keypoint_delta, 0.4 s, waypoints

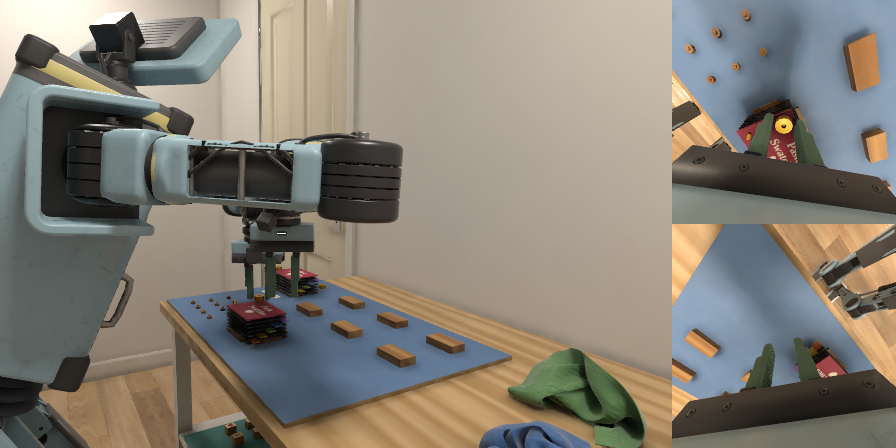R -94 215 843, 0 100 0, -100 0 -1, 28. L -173 279 1056, 0 100 0, 99 0 -10, 30. Base. Camera 358, 0 11 99, 100 -1 0

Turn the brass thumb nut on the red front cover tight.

R499501500 L499500499486500540515500459 B500500500
